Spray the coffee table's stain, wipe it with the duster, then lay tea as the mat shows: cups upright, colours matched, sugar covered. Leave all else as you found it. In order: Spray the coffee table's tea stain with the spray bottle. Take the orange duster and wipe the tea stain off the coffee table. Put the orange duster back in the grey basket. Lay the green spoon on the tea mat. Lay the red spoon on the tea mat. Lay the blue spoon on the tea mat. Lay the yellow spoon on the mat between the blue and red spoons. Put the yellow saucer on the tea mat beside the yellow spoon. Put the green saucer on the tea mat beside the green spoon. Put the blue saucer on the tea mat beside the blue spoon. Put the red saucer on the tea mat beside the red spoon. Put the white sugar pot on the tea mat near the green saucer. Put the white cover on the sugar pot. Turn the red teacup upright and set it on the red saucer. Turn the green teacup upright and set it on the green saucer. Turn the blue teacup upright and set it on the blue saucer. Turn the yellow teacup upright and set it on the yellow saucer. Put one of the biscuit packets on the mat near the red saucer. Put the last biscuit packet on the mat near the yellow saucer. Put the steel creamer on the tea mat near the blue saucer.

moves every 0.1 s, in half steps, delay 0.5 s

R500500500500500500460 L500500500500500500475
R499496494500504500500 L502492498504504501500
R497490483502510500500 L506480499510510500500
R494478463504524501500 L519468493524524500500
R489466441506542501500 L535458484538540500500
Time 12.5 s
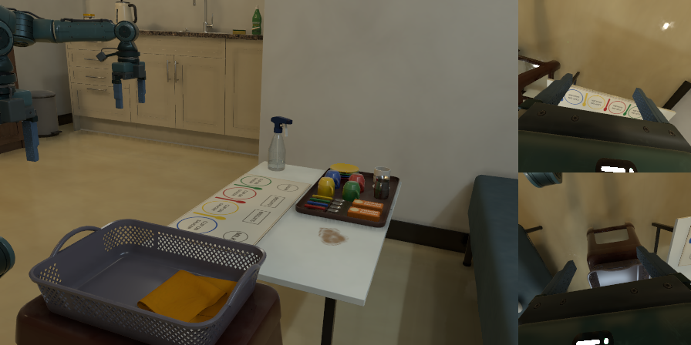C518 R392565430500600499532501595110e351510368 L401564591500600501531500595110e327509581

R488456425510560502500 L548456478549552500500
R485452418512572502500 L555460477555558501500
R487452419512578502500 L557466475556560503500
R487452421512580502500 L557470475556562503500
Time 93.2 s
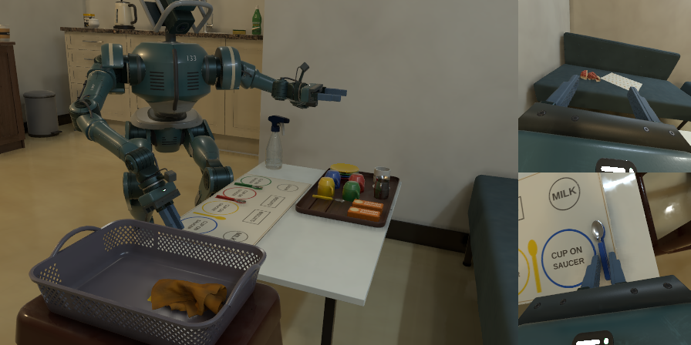C518 R448636522549585480461500408017e369571583 L571553613593500462462505408088e547568702

R487448513500500503500 L520494449492518503460
R484428530501498504500 L528490429487528504460
R483420557503498508500 L533488419483538506460
R484422581506500511500 L531484418483542506468
R484428598507500513500e453448493 L530484422483544508500
R486438605507500513500 L526484429482546510500
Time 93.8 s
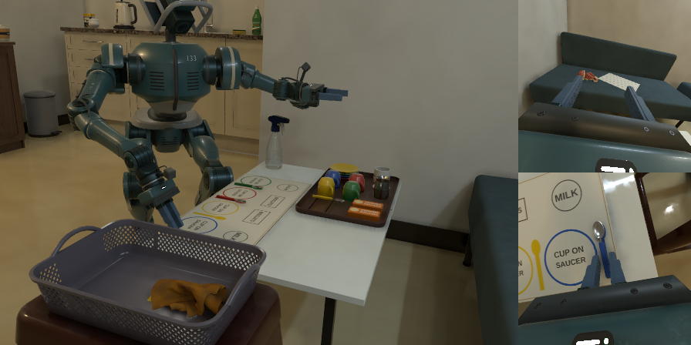C518 R448635522549585480461500408017e367570583 L572553611592500460460504408077e546568702

R487442612506498514500 L523484438483546511500
R490448609506498514500 L518488445486546514500
R491456599506500511500 L514494452489544520500
R494464585506500508500 L511500458491540525500
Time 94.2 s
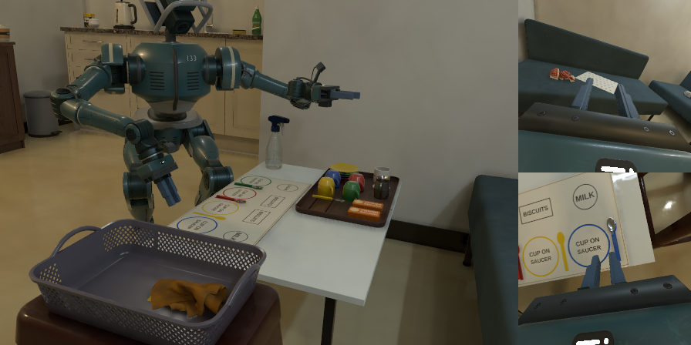C518 R444620531545587481461500408017e356561580 L578551596581498441441494419041e547568700

R496476558 L507512470499532530500
R497486537503498503500 L503524483507524533500
R499494518 L497540494516516535500
R501498507501500501500 L493554504525508537500
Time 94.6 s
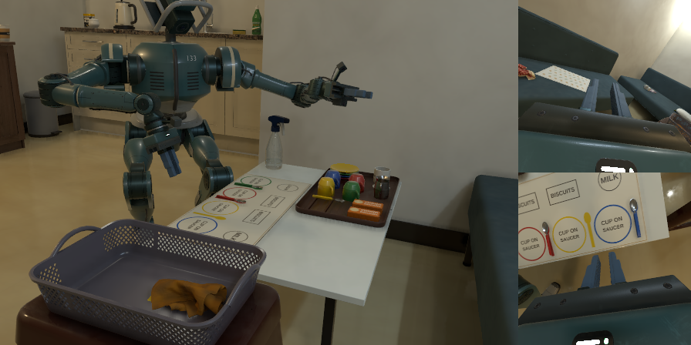C518 R442607553537592484462499408017e349552580 L583548582559495419420481443023e548566699

R501500501 L484570513532502535500
L476580516537498531500
L470588518542498528500
L466590520544496524500
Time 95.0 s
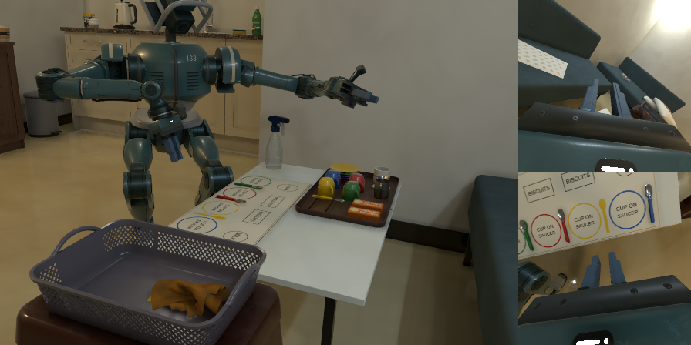C518 R440600569532594486462500408017e348549580 L585550573534503406414461467023e550556698

L467590521544494521500
L467594521545492520500
L466596525547492518500
L466596525545490517500
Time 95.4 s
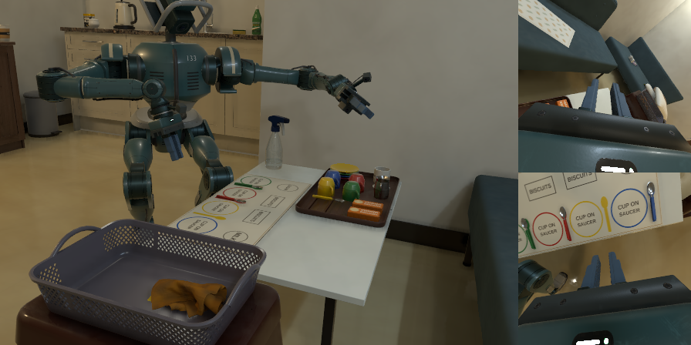C518 R440599570531594487462500408017e349549580 L583561575528526408423449462023e551549699

L466598525547488516500
L466600525545488514500
L465598524545488514500
L465598524545486514500
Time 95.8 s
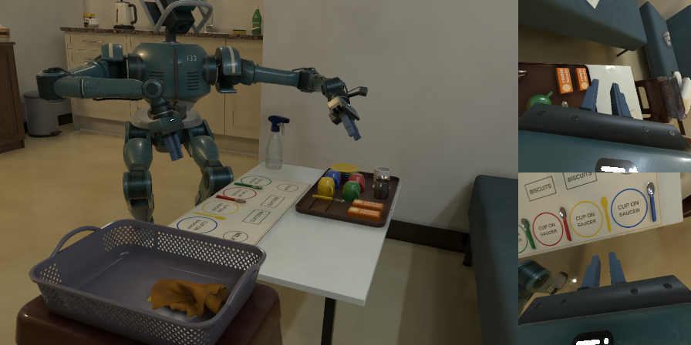C518 R440599570532594487462500408017e349549580 L576580579524558422433452443023e551551695

L469586523542484511500
L475576520540482511500
L480556514533484510500
L489536508524488507500
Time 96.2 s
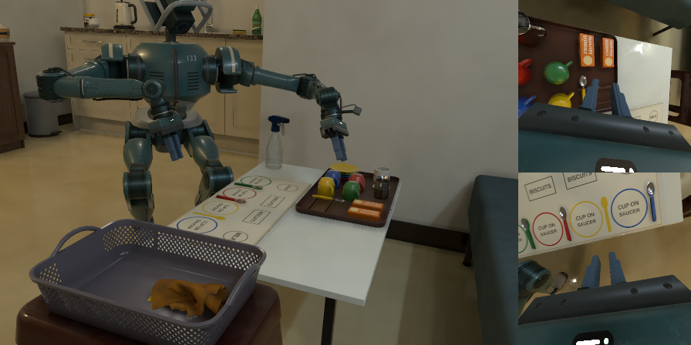C518 R440599570532594487462500408017e349549580 L568603585521585451445469423023e551557687

L496518507513494504500
hold
L500500500
hold
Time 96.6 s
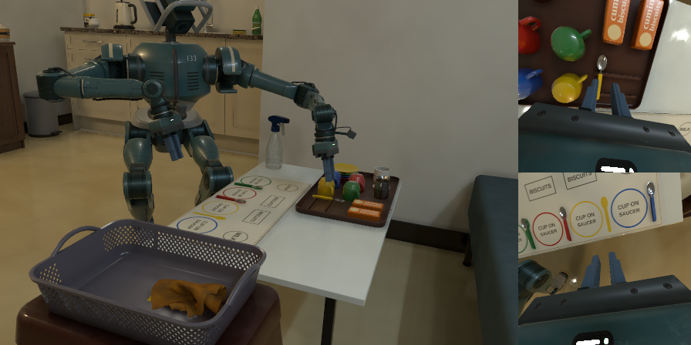C518 R440599570532594487462500408017e349549580 L561622590516597483456491410023e547564674

hold
L494504500
L490510501
L493522501
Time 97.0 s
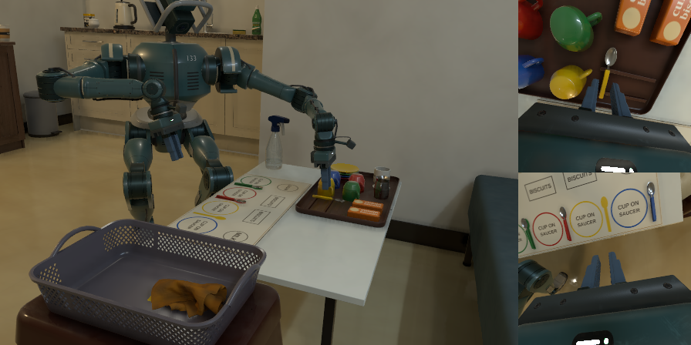C518 R440599570532594487462500408017e349549580 L560627591513599495462500408023e545566669

L494530500
L497532500
L500524500
L501518501501502499500
L500512500501502499484
L501506499500500500500
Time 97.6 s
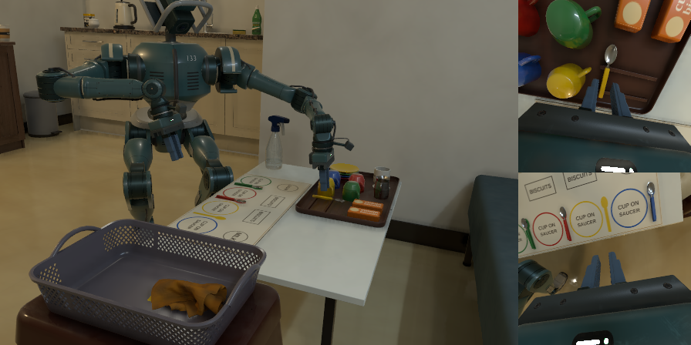C518 R440599570532594487462500408017e349549580 L559629591513599494462500408023e545567669

L501504499
hold
hold
R492500497497500494500 L497488500
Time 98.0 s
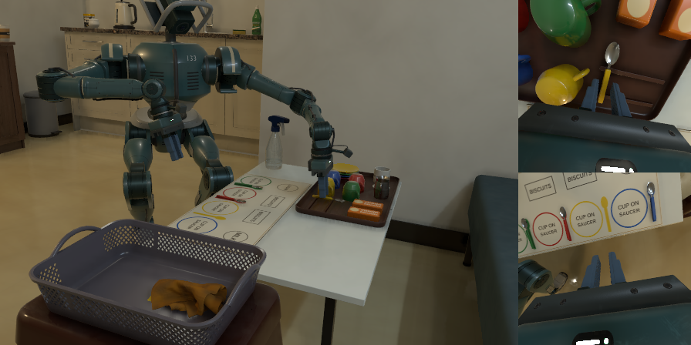C518 R440599570532594487462500408017e349549580 L558635591513599495461500408023e544569669

R480498491494500489500 L492474497
R463496483490500476500 L466466486
R452494477486500463500 L432468474e496492479
R445494476483500458500 L401474463
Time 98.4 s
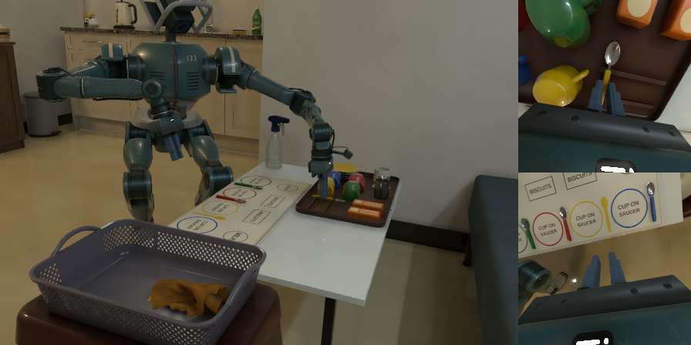C518 R440599570532594487462500408017e349549580 L558635591513599495461500408009e544569668

R449492477483500458500 L388480459
R459496482487500470500 L383486456
R472496489492500483500 L384488455
R487498496 L381494455
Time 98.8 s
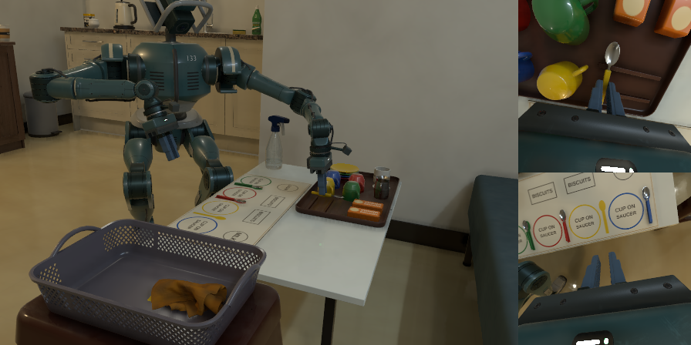C518 R437599568540590483462500408017e340550582 L555631590513599495461500408009e544568668

L381494455
R500500500 L383496456
L383498456
L381500455
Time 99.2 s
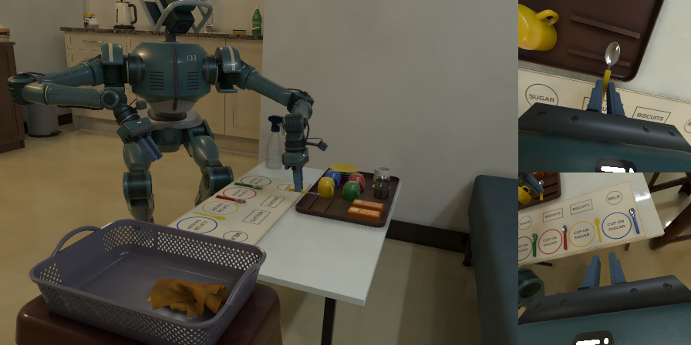C518 R427598564562575474462500408017e319554594 L536627583513599494461500408009e540569659

L380502453
L383508456
L384510457
L397514462500500500500
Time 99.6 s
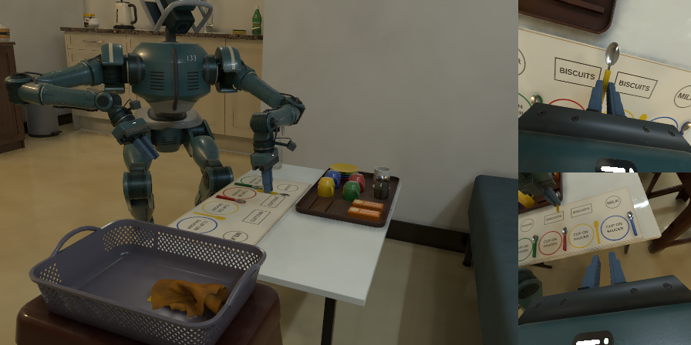C518 R424598563565571473462499408017e316554596 L508625572513599494461500408009e530573645

L415518466
L443522477
L469520489
L487514496
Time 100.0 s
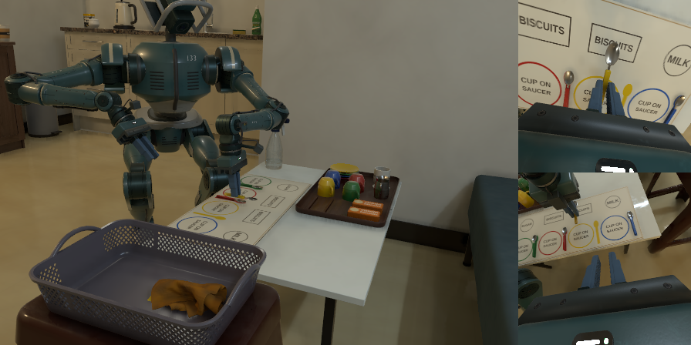C518 R424598563565571473462499408017e316554596 L482626563513599495461500408009e514575631

hold
hold
hold
hold
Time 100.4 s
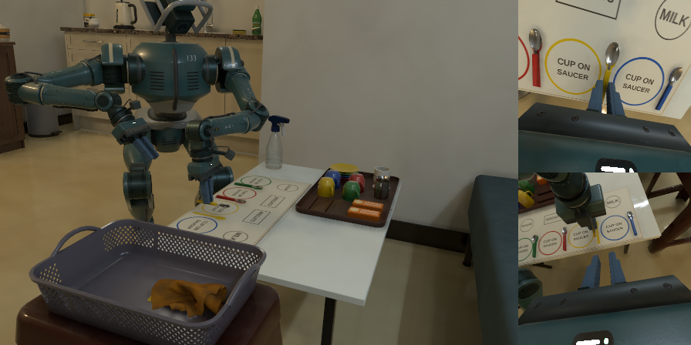C518 R424598563565571473462499408017e316554596 L465629556513599495461500408009e497575623

L501508501
L504516501
L504524501
L501526501
L499520501
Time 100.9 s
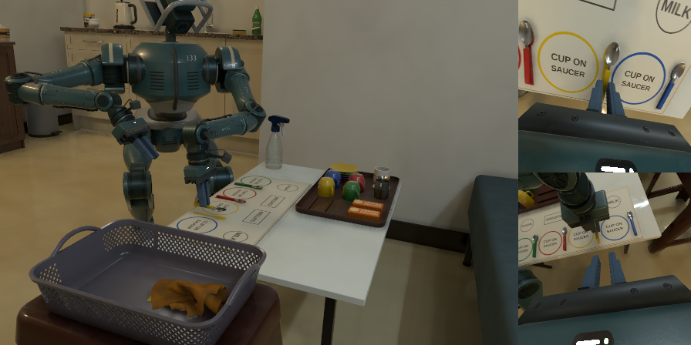C518 R424598563565571473462499408017e316554596 L463631555513599495461500408009e496575622

L500512500500500500508
hold
L499502499
hold
